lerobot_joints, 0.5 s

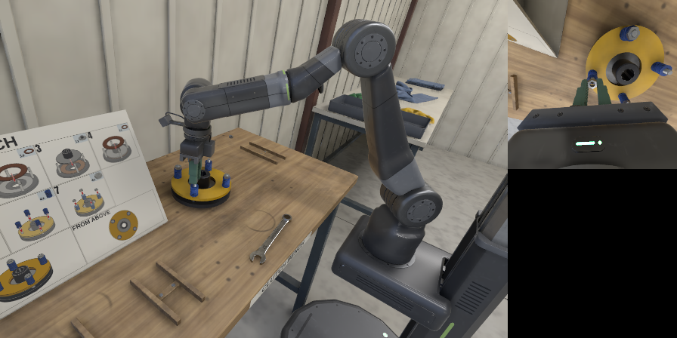R joints -39 42 66 0 72 -167, 555 313 100, 0 0 -100, 43 -90 0, 16. Torso joints 411. Base. Camera 71 816 536, 45 -75 -49, -81 -57 13
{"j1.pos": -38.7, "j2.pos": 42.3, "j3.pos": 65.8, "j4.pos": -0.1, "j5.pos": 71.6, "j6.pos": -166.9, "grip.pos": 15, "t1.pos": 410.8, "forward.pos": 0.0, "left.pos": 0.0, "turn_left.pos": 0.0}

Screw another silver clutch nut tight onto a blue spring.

{"j1.pos": -38.7, "j2.pos": 42.7, "j3.pos": 66.3, "j4.pos": -0.1, "j5.pos": 70.7, "j6.pos": -166.9, "grip.pos": 0, "t1.pos": 410.8, "forward.pos": 0.1, "left.pos": 0.0, "turn_left.pos": 0.0}
